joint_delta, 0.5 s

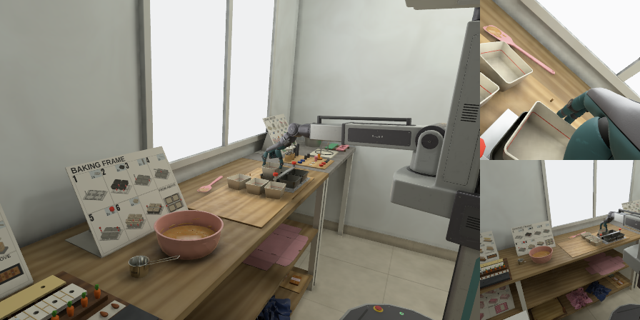R joints 1 85 147 11 -49 -19, 780 33 108, 1 -1 -100, 97 24 0, 78, tips 16 -1 122, 24 92 122, 6 93 123, -8 30 71, -17 31 63. Torso joints 686. Base. Camera -222 1418 570, 64 -72 -25, -74 -67 4

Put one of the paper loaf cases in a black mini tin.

R499487501500514499485t499504500i500494501m500498500r500500499l500500501 B500500500
